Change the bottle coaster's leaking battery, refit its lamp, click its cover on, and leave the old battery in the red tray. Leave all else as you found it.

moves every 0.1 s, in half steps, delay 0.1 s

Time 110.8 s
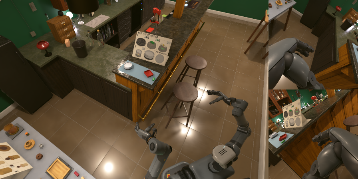C552 R663748419414550513515500599096t517487622i529606624m506607625r482607621e743803366 L520738352526546585594468488096t517513622i529394624m506393625r482393621e520780252

hold
R500498500 L500498500
R500494500e500494500 L500494500e500494500
R500486500e500486500 L500486500e500486500
R500480500e500480500 L500480500e500480500
R500474500e500474500 L500474500e500474500
R500468500e500468500 L500468500e500468500
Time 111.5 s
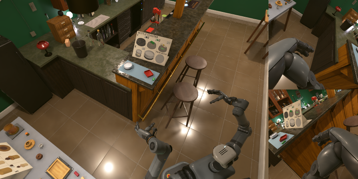C552 R663745419414550513515500599096t517487622i529606624m506607625r482607621e743799366 L520735352526546585594468488096t517513622i529394624m506393625r482393621e520776252

R500462500e500462500 L500460500e500462500
R500456498e500456500 L500456498e500456500
R500450498e500450500 L500450498e502452500
R500452500e500452500 L500454500e501454502
R500456500e500456500 L500456500e500458502
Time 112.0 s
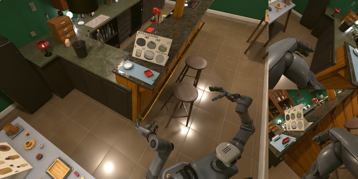C552 R663734419414550513515500599096t517487622i529606624m506607625r482607621e743789366 L520724352526546585594468488096t517513622i529394624m506393625r482393621e520766252

R500456500e500458500 L500456500e500458500
R500458500e500460500 L500458500e500458500
R500460500e500460500 L500460500e500460500
R500462500e500462500 L500462500e500462500
R500464500e500464500 L500464500e500464500
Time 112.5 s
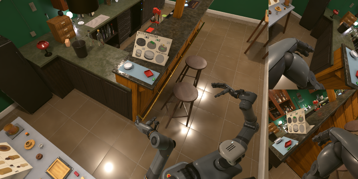C552 R663723419414550513515500599096t517487622i529606624m506607625r482607621e743777366 L520713352526546585594468488096t517513622i529394624m506393625r482393621e520755252

R500464500e500464500 L500464500e500464500
R500462500e500464500 L500462500e500462500
R500462500e500462500 L500462500e500462500
R500462500e500462500 L500462500e500462500
R500462500e500462500 L500462500e500462500
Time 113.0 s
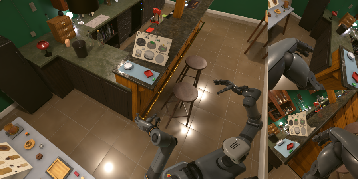C552 R663712419414550513515500599096t517487622i529606624m506607625r482607621e743765366 L520702352526546585594468488096t517513622i529394624m506393625r482393621e520743252

R500460500e500462500 L500462500e500462500
R500464498e500464500 L500464500e498464500
R500460498e500462500 L500460500e500460500
R500458500e500458500 L500458498e500458500
R500458500e500458500 L502458499e500458500
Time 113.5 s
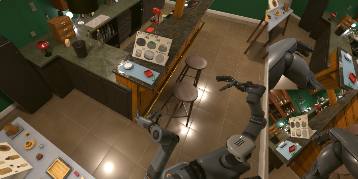C552 R663702419414550513515500599096t517487622i529606624m506607625r482607621e743757366 L520692352526546585594468488096t517513622i529394624m506393625r482393621e520734252

R500456500e500458500 L500456500e500458500
R500458500e500458500 L500458500e500458500
R500460500e500460500 L500460500e500460500
R500460500e500462500 L500460500e500460500
R500460500e500460500 L500460500e500460500
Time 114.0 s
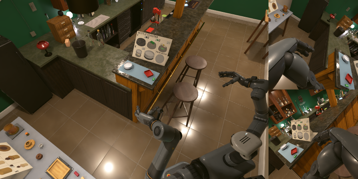C552 R663690419414550513515500599096t517487622i529606624m506607625r482607621e743744366 L520680352526546585594468488096t517513622i529394624m506393625r482393621e520721252

R500460500e500462500 L500460500e500460500
R500462500e500462500 L500462500e500462500
R500462500e500462500 L500464500e500462500
R500460500e500460500 L500460500e500460500
R502460499e500462500 L500460500e500460500
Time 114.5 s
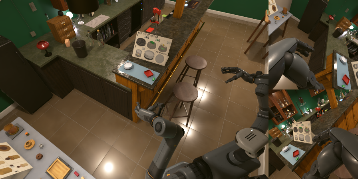C552 R663680419414550513515500599096t517487622i529606624m506607625r482607621e743735366 L520671352526546585594468488096t517513622i529394624m506393625r482393621e520712252

R502460499e500460500 L500460500e500460500
R500460500e500460500 L500460498e500460500
R500458500e500458500 L500458498e500460500
R500460500e500460500 L500460500e500460500
R500460500e500460500 L500460500e500460500
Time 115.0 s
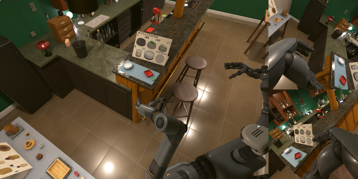C552 R663668419414550513515500599096t517487622i529606624m506607625r482607621e743722366 L520658352526546585594468488096t517513622i529394624m506393625r482393621e520699252

R500460500e500460500 L500460500e500460500
R500460500e500460500 L500460500e500460500
R500460500e500460500 L500460500e500460500
R500460500e500460500 L500460500e500460500
R500460500e500460500 L500460500e500460500
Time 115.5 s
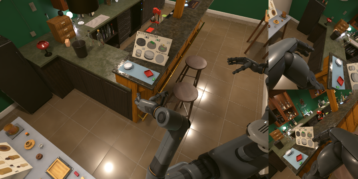C552 R663657419414550513515500599096t517487622i529606624m506607625r482607621e743711366 L520648352526546585594468488096t517513622i529394624m506393625r482393621e520688252

R500462500e500464500 L500462500e498462500
R500468500e500468500 L500468500e497466497
R500476498e500476500 L500476500e499474498
R500482498e500482500 L500482500e500482500
R500488500e500488500 L500488500e500488500
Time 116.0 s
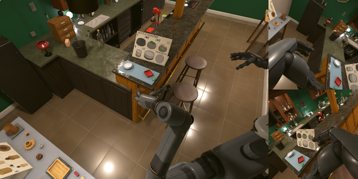C552 R663649419414550513515500599096t517487622i529606624m506607625r482607621e743704366 L520640352526546585594468488096t517513622i529394624m506393625r482393621e520681252

hold
hold
hold
hold
hold
B503500507
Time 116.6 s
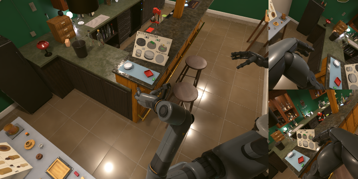C552 R663648419414550513515500599096t517487622i529606624m506607625r482607621e743703366 L520638352526546585594468488096t517513622i529394624m506393625r482393621e520680252

B508500518
B513500532
R490502506 L493502504 B518501545
B523501556
L492502500 B526502564
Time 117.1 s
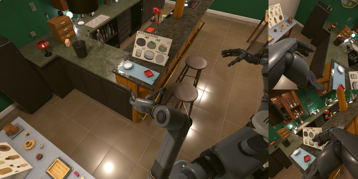C552 R642648427413550502502500600096t517487622i529606624m506607625r482607621e728703385 L509638342515546587595469500096t517513622i529394624m506393625r482393621e521680243

R493500502 B529502569
B531502574
B533502576
B533502577
B532502576
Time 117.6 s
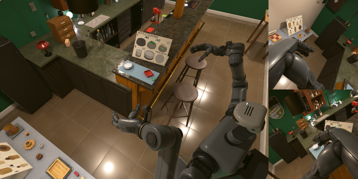C552 R593648436416550479475500597096t517487622i529606624m506607625r482607621e688703418 L489638318491546588591469526096t517513622i529394624m506393625r482393621e527680226

B530502571
B527502564
B523502555
R507496496 B519501545
B515501532
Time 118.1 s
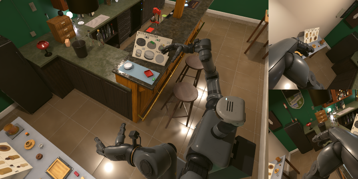C552 R553648433423550461455500589096t517487622i529606624m506607625r482607621e654703435 L477639295472546584583468545096t517513622i529394623m506393625r482393621e535680215

R508498500 L506498501 B509501520
B504501509
R508500502 L505498503 B504501501
B509501499
B516501499
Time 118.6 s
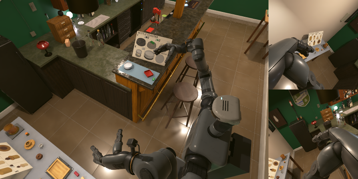C552 R545648431425550457450500587096t517487622i529606623m506607625r482607621e641703439 L475638290468546583581469549096t517513622i529394623m506393625r482393621e537680211

B523501500
B529500499
B535500497
B542500497
B547500499
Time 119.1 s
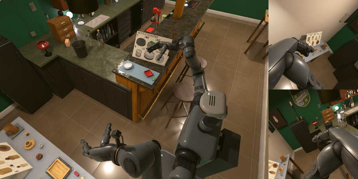C552 R531648439425550457450500587096t517487622i529606624m506607625r482607621e629703446 L462638297467546583581468549096t517513622i529394623m506393625r482393621e526680218

B552500500
B557500500
B561500500
B564500500
B568500500
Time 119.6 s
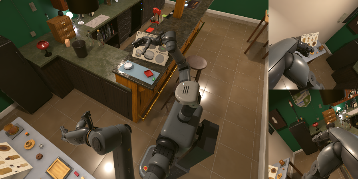C552 R505648453425550457450500587096t517487622i529606624m506607625r482607621e604703460 L436638312467546583581469550096t517513622i529394623m506393625r482393621e501680232

B570500500
B572500501
B573500501
B573500501
B573500501
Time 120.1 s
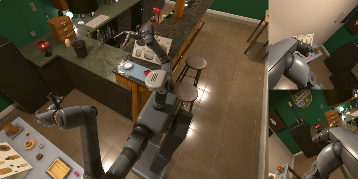C552 R472648473425550456450500586096t517487622i529606623m506607625r482607621e571703479 L403638331467546582581469550096t517513622i529394623m506393625r482393621e469680251

B573500501
B572500501
B570500501
B567500501
B563500501
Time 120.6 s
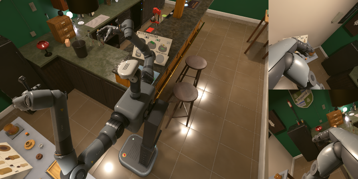C552 R437648492425550456449500586096t517487622i529606623m506607625r482607621e537703499 L369638349467546582580468550096t517513622i529394623m506393625r482393621e435680270

B560500501
B555500501
B551500501
B545500501
B540500501
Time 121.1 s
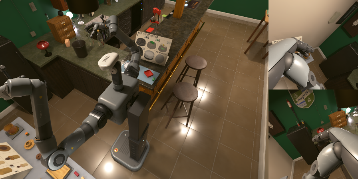C552 R408648507425550456449500586096t517487622i529606624m506607625r482607621e505703517 L341639365467546582580468551096t517513622i529394623m506393625r482393621e404680287

B534500501
B528500501
B521500500
B514500500
B508500500
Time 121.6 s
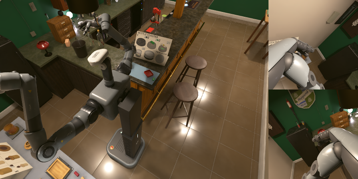C552 R396648514426550456449500586096t517487622i529606623m506607625r482607621e493703523 L328639372467546582580468551096t517513622i529394623m506393625r482393621e392680294

B503500499
B501500494
B501500485
B503500475
L497500505 B505500466
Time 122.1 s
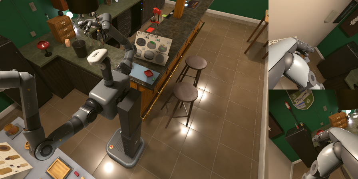C552 R400648516424550458451499587096t517487622i529606624m506607625r482607621e494703523 L328638375469546583582468548096t517513622i529394623m506393625r482393621e389680296

R498502508 B506500458
L498500508 B506500451
R503500503 B507500444
B508500438
B509500432
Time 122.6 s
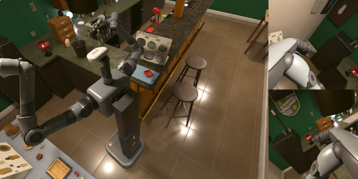C552 R419648529418550472467500595096t517487622i529606624m506607625r482607621e512703519 L324638403484546587589468533096t517513622i529394623m506393625r482393621e372680312

B510500427
R500500502 L499502504 B511499422
B511499419
B511499416
R504500499 B511499416
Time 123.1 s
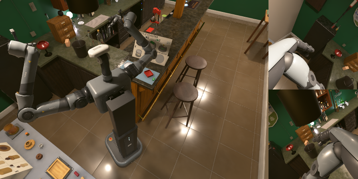C552 R454648541414550495495500600096t517487622i529606624m506607625r482607621e540703507 L327639447508546588595468508096t517513622i529394623m506393625r482393621e350680344

B512499414
B512499415
B511499416
B511499418
B511499421
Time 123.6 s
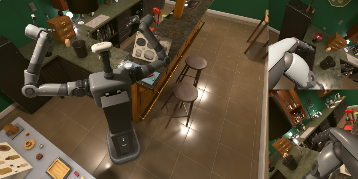C552 R499648542417550525528500596096t517487622i529606623m506607625r482607621e571703478 L349639495537546580592468475096t517513622i529394623m506393625r482393621e334680396

B510499425
B509499430
B509499436
B508500443
B507500450
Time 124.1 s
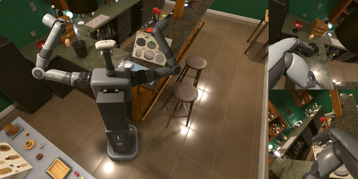C552 R532648533426550545551500586096t517487622i529606624m506607625r482607621e585703453 L374638525556546569583469453096t517513622i529394623m506393625r482393621e335680433

R496500501 B506500457
L497498497 B505500464
B504500472
B503500481
L499500498 B501500490
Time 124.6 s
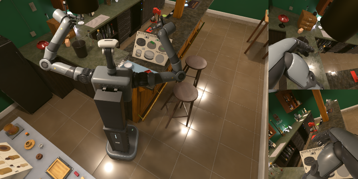C552 R546648526432550554562500579096t517487622i529606624m506607625r482607621e589703440 L389638538564546561576469443096t517513622i529394623m506393625r482393621e339679451

R496498501 L497500497
R496498499 L495500497
hold
hold
hold
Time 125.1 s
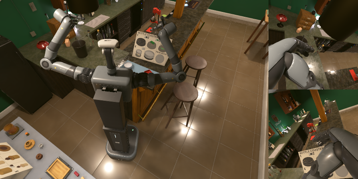C552 R546648525432550554562500578096t517487622i529606624m506607625r482607621e590703439 L389638538565546561576468443096t517513622i529394623m506393625r482393621e339680451

hold
hold
hold
hold
hold
